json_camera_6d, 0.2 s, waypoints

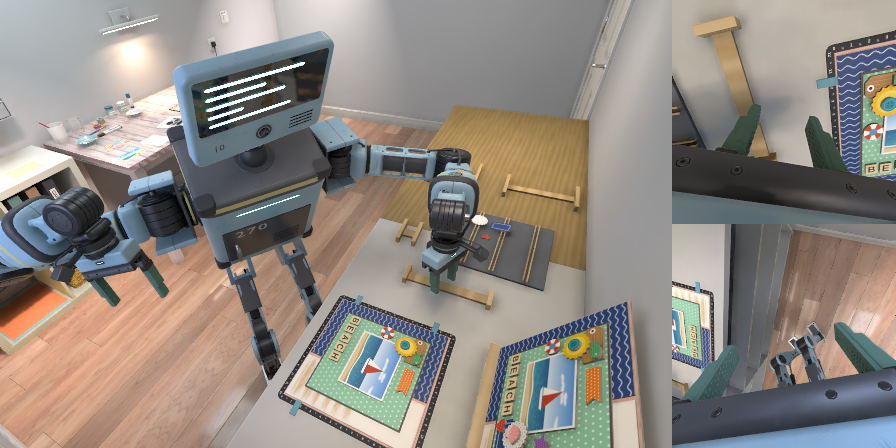R -413 148 772, 28 82 50, -96 20 21, 110. L 271 146 936, 13 80 59, -79 44 -42, 52. Base. Camera 819, -7 -77 -63
{"right": {"position": [-0.413, 0.148, 0.772], "rotation": [-0.072, 0.536, -0.841, -0.958, 0.197, 0.208], "gripper": 0.110}, "left": {"position": [0.271, 0.146, 0.936], "rotation": [0.601, 0.414, -0.684, -0.789, 0.443, -0.425], "gripper": 0.052}, "base": [0.000, 0.000, 0.000]}

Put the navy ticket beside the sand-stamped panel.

{"right": {"position": [-0.413, 0.148, 0.772], "rotation": [-0.073, 0.536, -0.841, -0.958, 0.197, 0.208], "gripper": 0.110}, "left": {"position": [0.311, 0.112, 0.967], "rotation": [0.625, 0.383, -0.680, -0.767, 0.462, -0.445], "gripper": 0.052}, "base": [0.000, 0.000, 0.000]}
